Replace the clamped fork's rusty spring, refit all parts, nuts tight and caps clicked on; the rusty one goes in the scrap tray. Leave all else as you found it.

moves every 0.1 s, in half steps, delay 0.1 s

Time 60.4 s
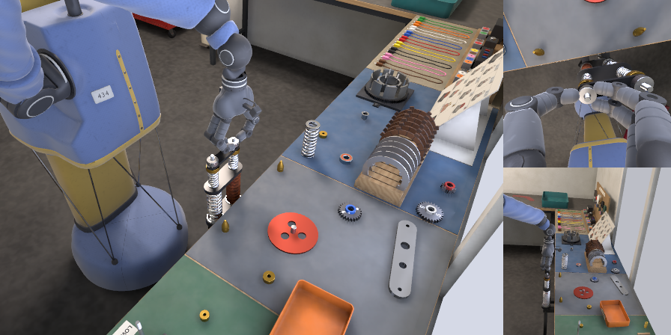C544 R494661442500600500432500427020t500477659i515519661m485518661e395530408

R500496503503400500500e496480531
R500496503500400500500
R501496504500402500500
R500496503502402499500e497484532
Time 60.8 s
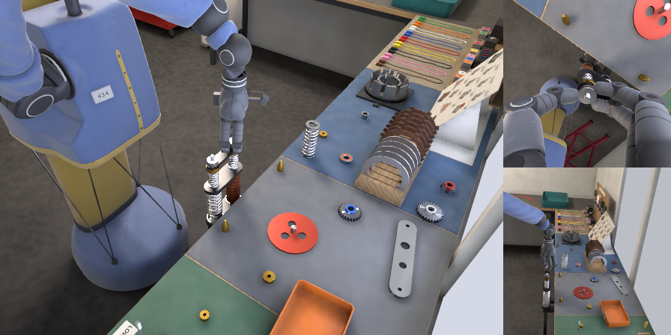C544 R494661442500600500502500400020t500476659i515519661m485518661e393525417

R500496503502406499500
R500496503500440500500
R500496503501480502500
R500498503500496500500
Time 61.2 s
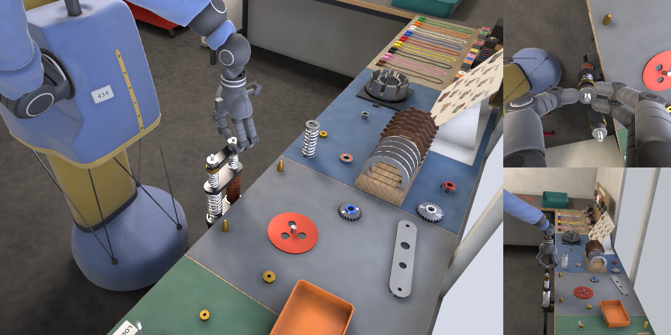C544 R494661442500600500561500421020t500476659i515519661m485518661e392522423

hold
Rt500506497i500494496m500495498
Rt500504498i500495497m500497498
R501496504501504502500t500502499i500498499m500499499
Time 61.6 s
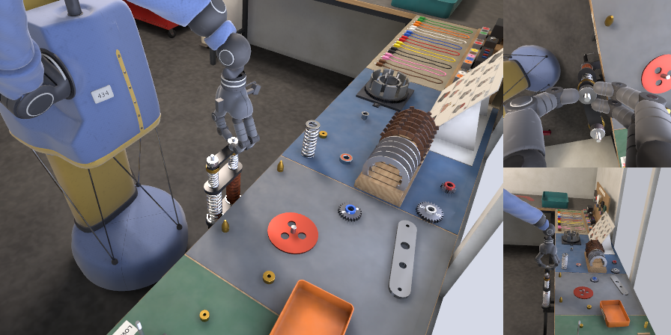C544 R494661442500600500563499422020t500476659i515519661m485518661e392522423

R501496504501510502500t500499500i500501500m500501500e504514479
R500498503500522500500t500498500i500502500m500502500
R500498503500540500500t500497500i500504500m500503500
R499498506500566500500t500496500i500505500m500504500
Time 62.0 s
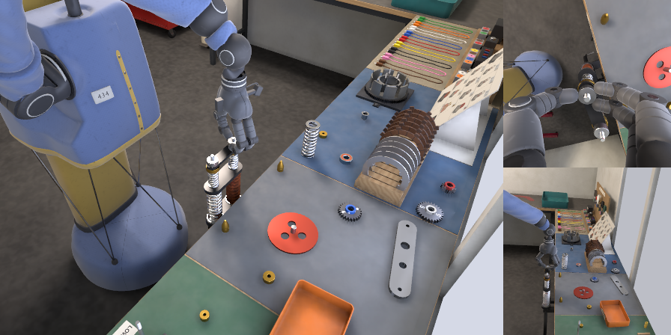C544 R494661442500600500552500415023t500474659i515520661m485520661e392523421

R501498504498586501500t500496500i500506500m500506500
R500498500498596501500t500499500
R500498503499598498500i500502500e508522464
R500498503499598498500m500501499
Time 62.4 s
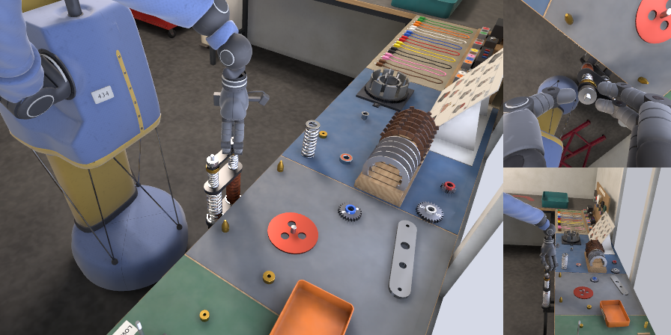C544 R495661442500600500488500401032t500471659i515526661m485526661e394528413

R500498503498600501500
R501498502498600501500t500501500e513524470
R502498503500598500500i500500499
R500498503500596500500e510524470
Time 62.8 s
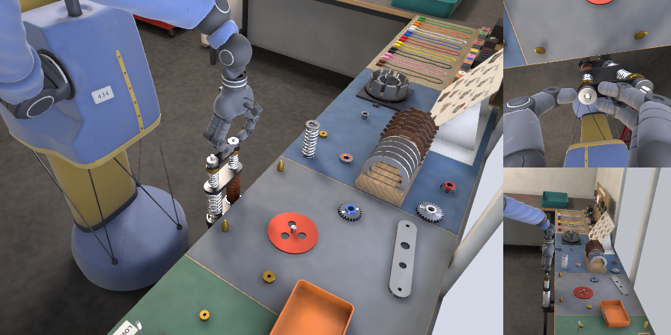C544 R495661442500600500422500437032t500472659i515526661m485526660e395532406

R498498501498594501500
R498498504498596501500
R500500503500596500500e510524473
R500500503499594498500
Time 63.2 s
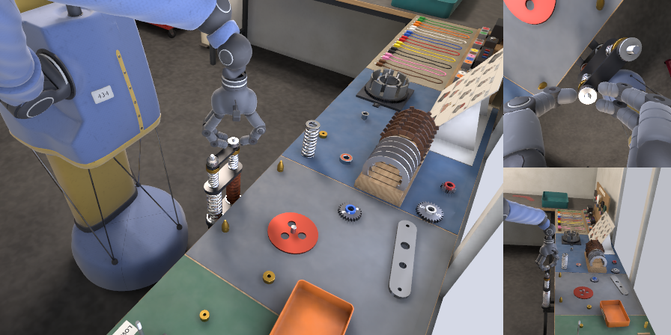C544 R495661442500600500400500505031t500472659i515526660m485526660e397537399

R498498501497594500500
R498498501498594501500e510524477
R500498503500594500500
R498498504500594500500e509522478
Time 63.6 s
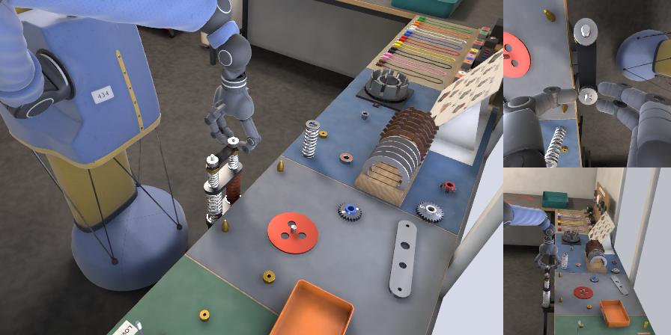C544 R495662441500600500429500570031t500472659i515526660m485526660e398542394

R498498504500596500500
R500498503500594500500
R498498501498594501500e510522483
R498498501498596501500
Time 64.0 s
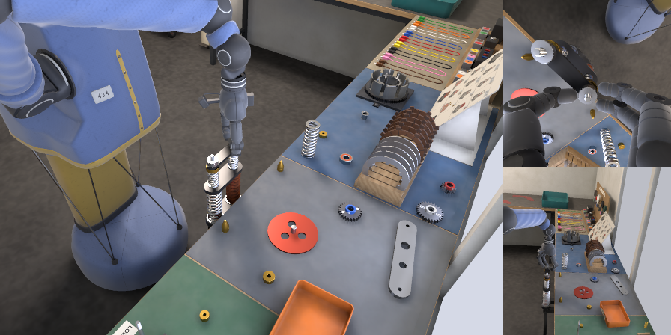C544 R494662441500600500494500600031t500472659i515526660m485526660e400547389

R499498506500592500500e510522483
R498500504500594500500
R498498504500594500500e508522484
R500498503500594500500
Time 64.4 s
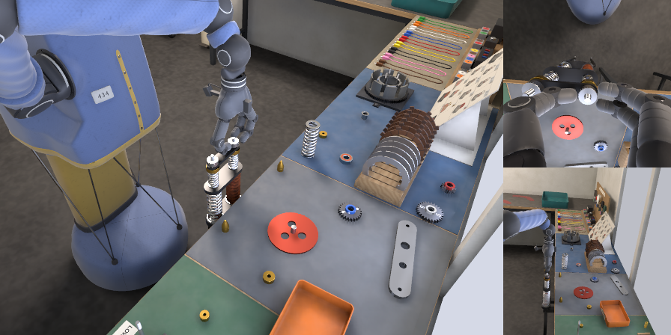C544 R494662441500600500562500578031t500472659i515526660m485526660e402551385

R500498503500594500500e508520484
R498498501498592501500
R498498504498592501500
R499500506500594500500e508522484
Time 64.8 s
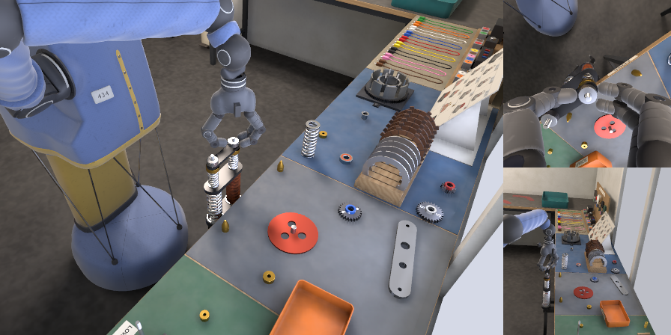C544 R494662441500600500598500518031t500472659i515526660m485526660e403555383

R501498504500578500500
R500496503500538500500
R500498503
hold
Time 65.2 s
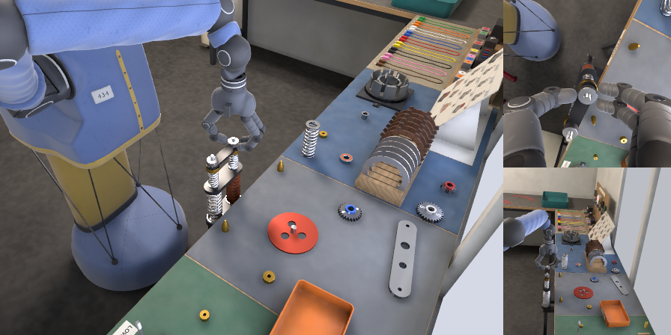C544 R494662442500600501596500473031t500472659i515526660m485526660e405558380

hold
Rt500505499i500495500m500495500
hold
Rt500504500
Rt500498500i500495500m500495500
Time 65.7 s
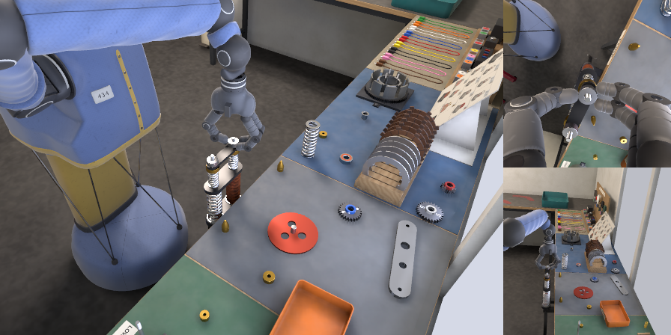C544 R494662442500600501596500474024t500476659i515522660m485522660e405559380

Ri500495500m500495500
Ri500499500m500495500
Rt500501500m500501500
Rt500504499i500498499m500499499
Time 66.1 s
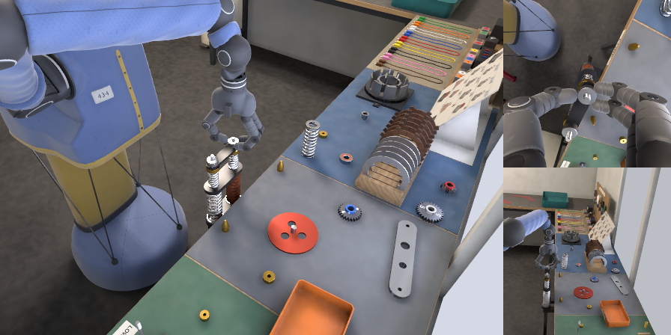C544 R494662442500600501596500474022t500474659i515520660m485519660e405559380

Rt500507497i500496498m500497498
hold
R500498503500490500500t500505498i500495498m500495498e494488509
R500498503500468500500e486464525
R498496504500444500500
R500496503500422500500t500505498i500495498e489478516
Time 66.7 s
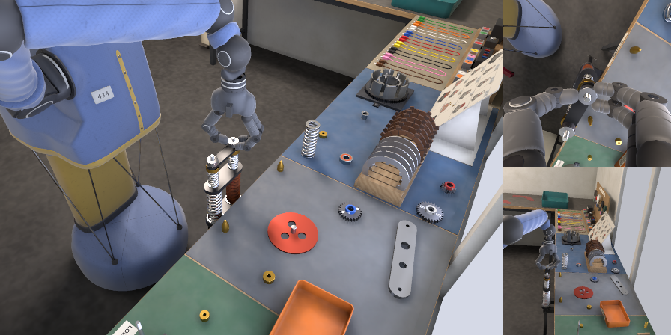C544 R494662442500600500599500485020t500476658i515519660m485518660e403554383

R500496500500410500500t500505498m500495498
R500496503499406498500t500506498i500494498m500495498e491482514
R500496503500406500500t500507497i500494497m500494497
R500496503500408500500i500493497m500494497
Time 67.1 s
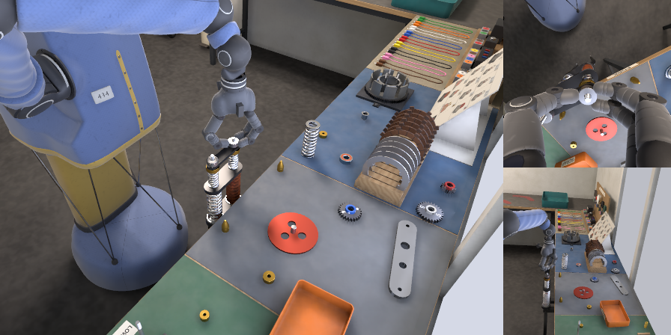C544 R494662441500600500588500548019t500476658i515519660m485518660e401550387

R500496503500412500500t500507497m500493497
R500496503500412500500
R500496503500410500500
R500496503500406500500e494486512
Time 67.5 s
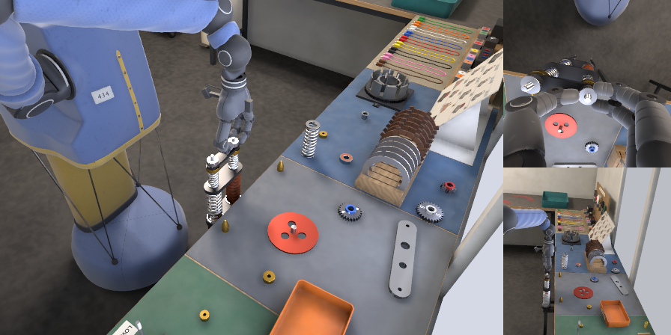C544 R494662441500600500537500593019t500477658i515518660m485518660e400547390

R500496503500404500500
R500496503500406500500e493480518
R500496503502406499500
R500496503500406500500e493480520
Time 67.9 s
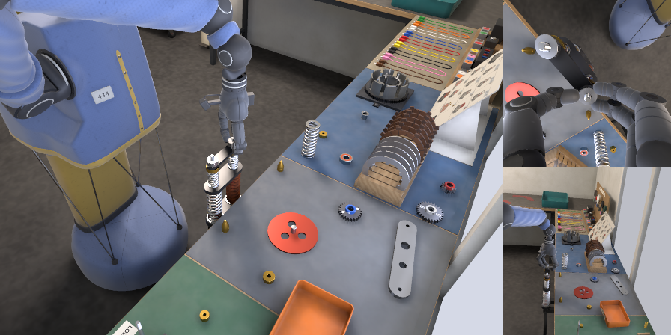C544 R494662441500600500465500594019t500477658i515519660m485518660e399543394

R500496503500404500500
R500498503500406500500e494480522
R500496503500406500500
R500496503500404500500e494480525
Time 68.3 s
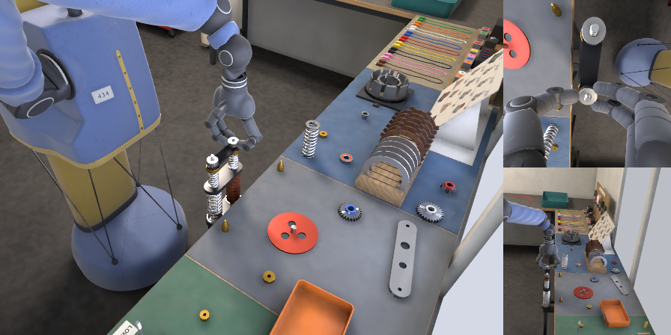C544 R495662442500600500412500547018t500477658i515518660m485517660e397538399

R500498503502404499500
R500496503502402499500e494480525
R500496503500400500500
R500498503500402500500e496480531
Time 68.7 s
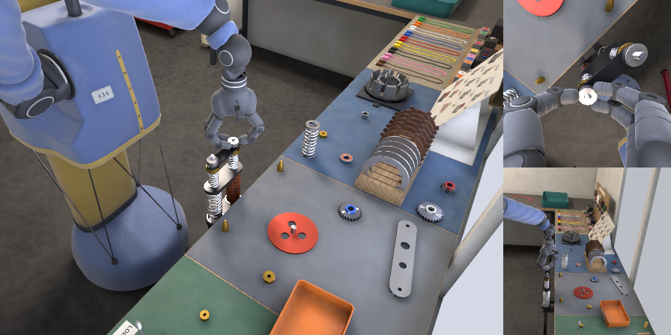C544 R495662442500600500403500474018t500477658i515518660m485517660e395533405

R500498503500402500500
R500496503500402500500
R500496503500402500500e497480532
R500498503500400500500
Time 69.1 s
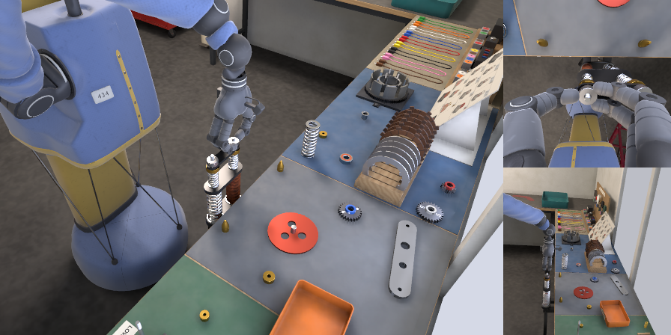C544 R494662442500600500447500415018t500477658i515518660m485517660e394528412

R500498503500400500500e496480535
R500498503501400502500
R500498503501400502500e498482537
R500498503502406499500
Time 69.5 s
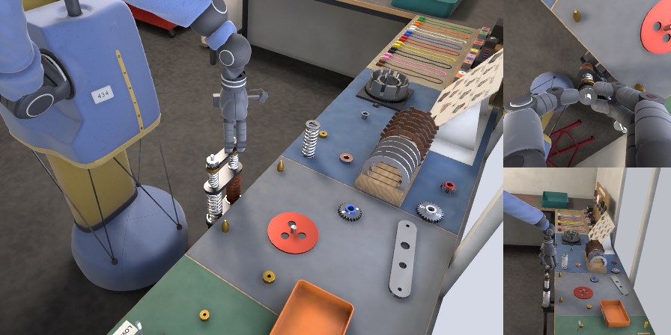C544 R494662442500600500521500402018t500477658i515518660m485517660e393523420

R500498503500440500500
R500498503500480500500
Rt500506498i500494497m500495497
R500498503500500500500m500494497
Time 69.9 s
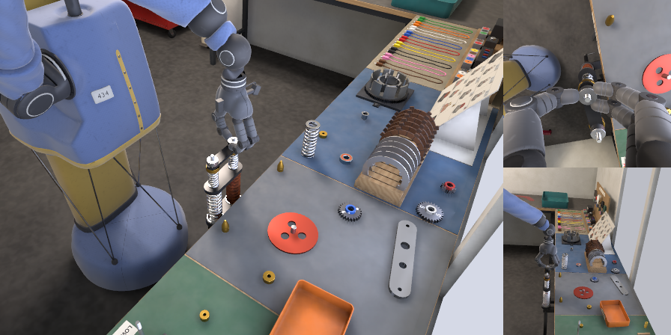C544 R494662442500600500563500422018t500477658i515518660m485517660e392521425

Rt500507498i500493497
Rt500505498i500495498m500496498
R501498504500504500500t500502499i500498499m500498499
R501498504500510500500t500499500i500501500m500501500e506512478
R501498504500524500500t500498500i500502500m500502500e509526448
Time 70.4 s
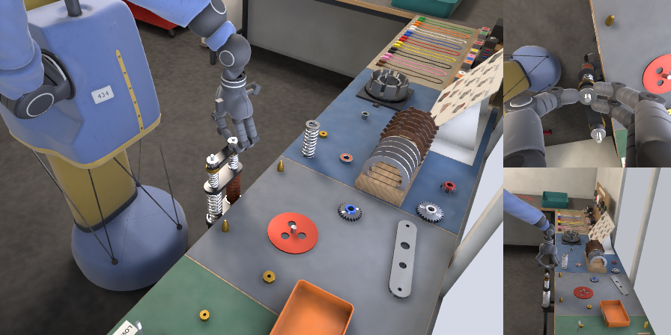C544 R494662442500600500562500421019t500476658i515518660m485518660e392521425

R500498503498540501500t500497500i500503500m500503500e510530443
R500498503498564501500t500496500i500504500m500504500
R501498504497586500500t500496500i500507500m500507500
R501498504499596498500t500499500i500505500m500505500
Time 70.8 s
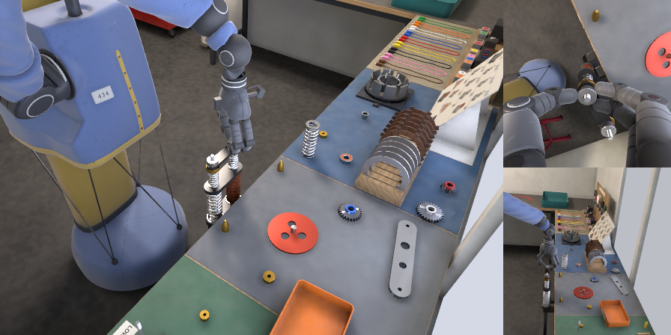C544 R494662442500600500534500406025t500473659i515521660m485521660e393526415

R500496503500598500500e508522464
R498498501500598500500
R500498503498600501500
R501498502498598501500e511524472
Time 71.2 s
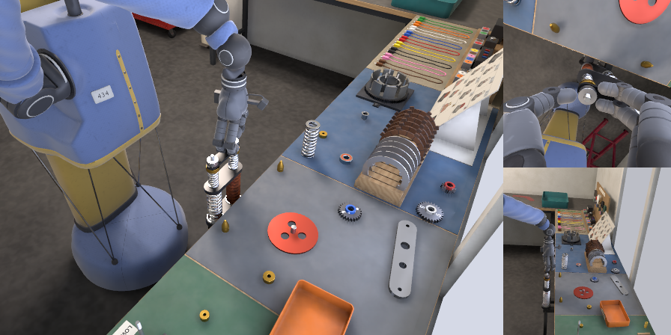C544 R494661442500600500461500408031t500472659i515526660m485526660e395531407

R502498503500598500500
R500498503500598500500e508524471
R498498501498598501500
R500496503498596501500
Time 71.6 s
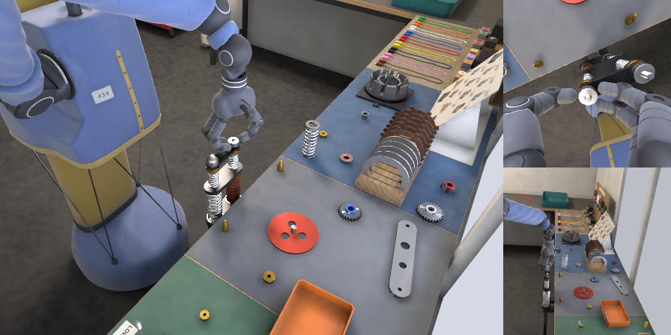C544 R495662442500600501408500460031t500472659i515526660m485526660e396536400

R500498503498592501500e511524474
R500498503499594498500
R500498503499594498500e508522477
R498498501498594501500
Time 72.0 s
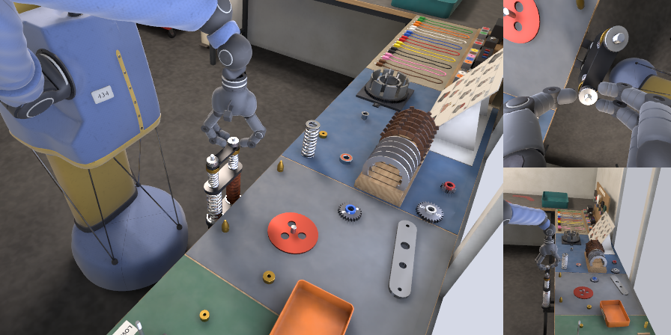C544 R495661442500600500405500532031t500472659i515526660m485526660e398541395

R500498503498594501500
R500498503500594500500e509524478
R498498501500594500500
R497498502500594500500e508522481
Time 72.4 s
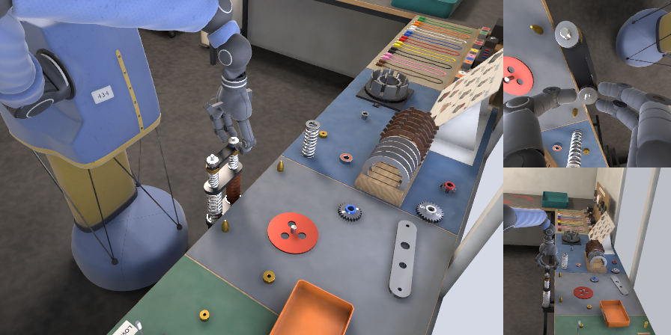C544 R495661441500600500451500587031t500472659i515526660m485526660e400546390

R498498504500594500500
R498498504498594501500
R498498504498594501500e511522484
R500498503500594500500
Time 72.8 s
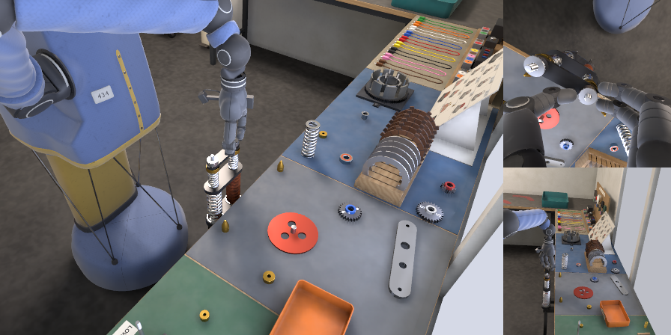C544 R494662441500600500521500598031t500472659i515526660m485526660e402551386

R500498503500594500500e505520484
R498498501500594500500
R498496504500594500500e509520486
R499498506500594500500
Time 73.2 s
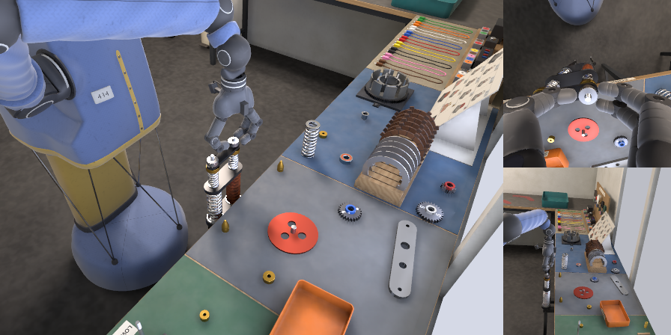C544 R494661441500600500581500559031t500472659i515526660m485526660e403555383

R498498504498594501500e510520487
R500498503498594501500
R501498504500576500500e506516491
R501498504500538500500
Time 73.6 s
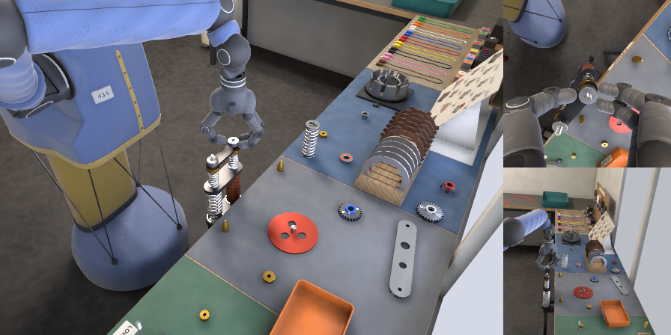C544 R494661441500600500599500490031t500472659i515526660m485526660e405559380

hold
hold
hold
Rt500507500i500495500m500495500
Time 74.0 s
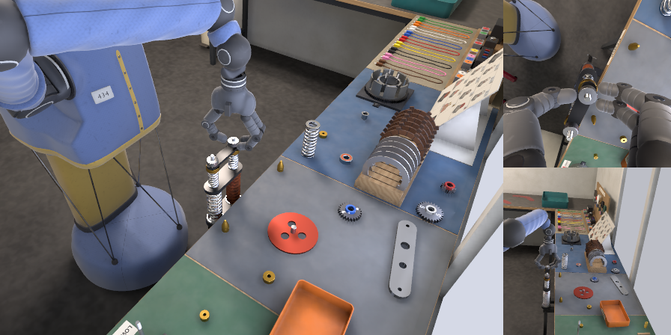C544 R494661442500600500596500473031t500472659i515526660m485526660e405559380

hold
Rt500506500i500495500m500495500
Rt500499500i500495500m500495500
Ri500495500m500495500
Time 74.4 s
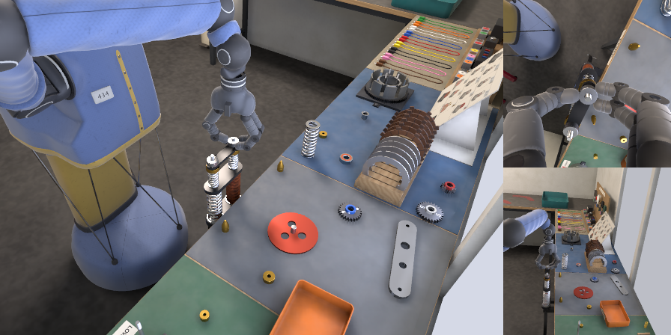C544 R494661442500600500596500474022t500477659i515521660m485521660e405559380

Ri500499500m500499500
Rt500503498i500499499m500499499
Rt500506497i500498498m500498498
Rt500508496i500496497m500495497
Rt500507497
R500498503500490500500t500507498i500494498m500494498e495490504
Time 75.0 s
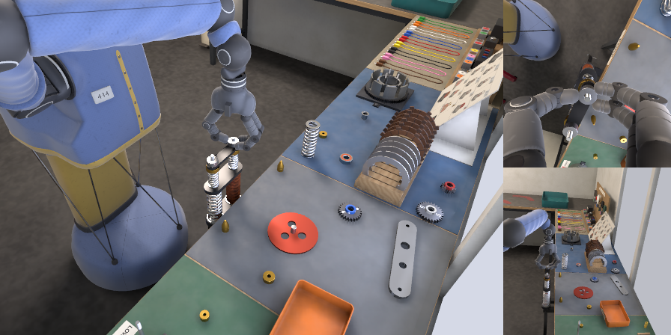C544 R494662442500600500596500474020t500477658i515520660m485519660e405559380

R500498503500468500500e486468521
R500496503500444500500t500507497e485466524
R498496501500422500500
R498498501500410500500e493484510
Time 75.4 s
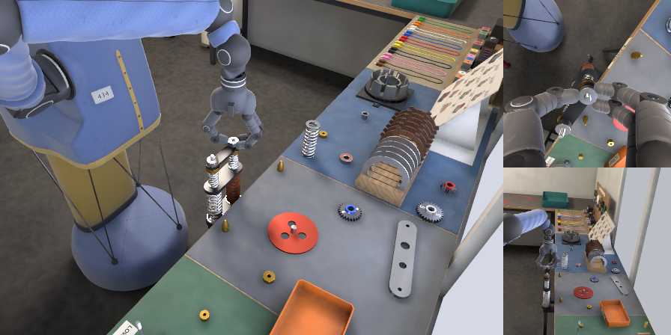C544 R494661442500600500600500497019t500477658i515520660m485519660e403554384

R500498503500406500500
R500496503500404500500e492482513
R500496503500408500500
R500498503500412500500e495484514
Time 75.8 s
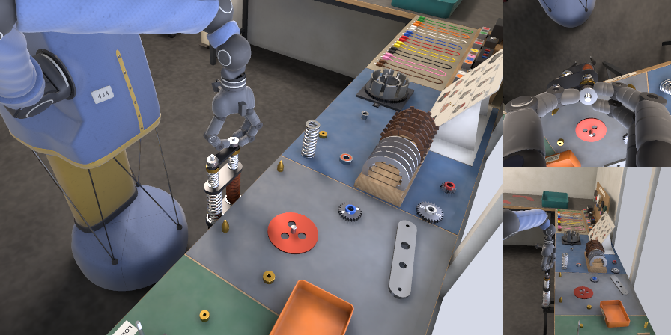C544 R494662441500600500578500563019t500478658i515519660m485519660e401550387

R500498503500412500500e498496504
R500498503500408500500
R500498503500406500500
R500496503500404500500e495482516
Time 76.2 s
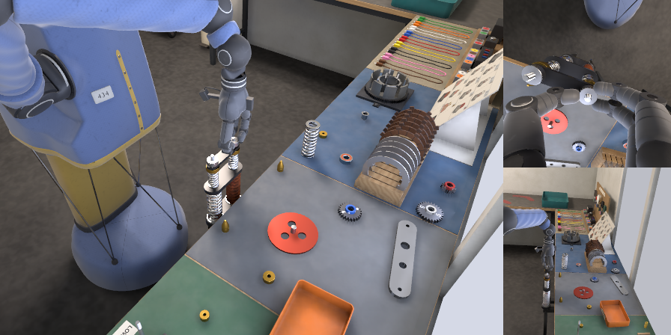C544 R494662441500600500520500598019t500478658i515519660m485519660e400547389

R500498503500406500500
R498498504500406500500e493480518
R500496503500404500500
R498498504500406500500e493480520
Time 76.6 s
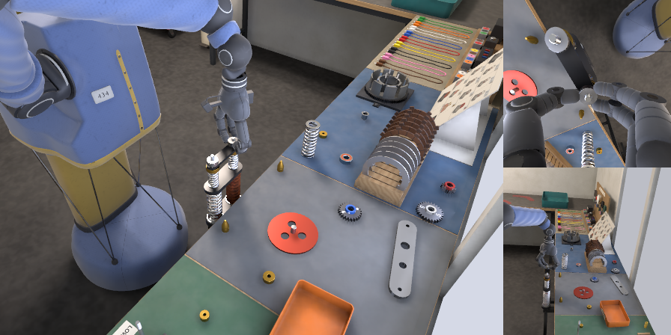C544 R494661441500600500449500586019t500478658i515519660m485519660e399543393

R498498504502406499500
R498498504502406499500e493482520
R500498503500406500500
R500496503500404500500
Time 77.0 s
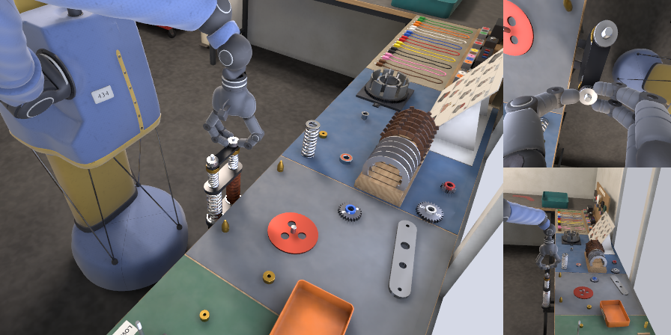C544 R495661442500600501405500531019t500477658i515519660m485519660e397538398

R498498504500404500500t500506498i500494497m500494497e492480523
R497498502502404499500
R500496503502400499500e492478529
R498498501500402500500
